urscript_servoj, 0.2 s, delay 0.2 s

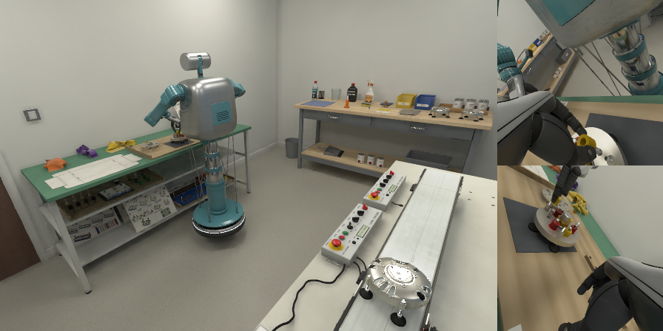R joints 58 69 -100 130 17 -42 58, 338 -216 93, 1 0 -100, 85 53 1, 32, tips 15 14 124, 15 80 125, 6 44 74. L joints 51 18 -58 82 84 -89 -76, 390 40 126, 0 0 -100, 61 79 0, 8, tips 15 -30 124, 15 -62 126, 7 -44 66. Torso joints 411. Base. Camera -1534 1246 739, 62 -67 -41, -75 -66 -4
servoj([1.0185, 1.2031, -1.7395, 2.2671, 0.2888, -0.7393, 1.0179]) # right
rq_move(169) # right
set_thumb([0.015, 0.014, 0.124]) # right
set_index([0.015, 0.080, 0.125]) # right
set_middle([0.006, 0.044, 0.074]) # right
servoj([0.8908, 0.3132, -1.0087, 1.4319, 1.4641, -1.5540, -1.3315]) # left
rq_move(235) # left
set_thumb([0.015, -0.030, 0.124]) # left
set_index([0.015, -0.062, 0.126]) # left
set_middle([0.007, -0.044, 0.066]) # left
set_torso([0.411])
set_base([0.000, 0.000, 0.0000])

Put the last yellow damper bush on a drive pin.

servoj([1.1738, 1.4137, -1.9813, 2.1365, 0.7337, -0.2891, 0.2968]) # right
servoj([0.9005, 0.2713, -1.0255, 1.3669, 1.4560, -1.5540, -1.3794]) # left
rq_move(255) # left
set_thumb([0.017, -0.037, 0.123]) # left
set_index([0.016, -0.055, 0.124]) # left
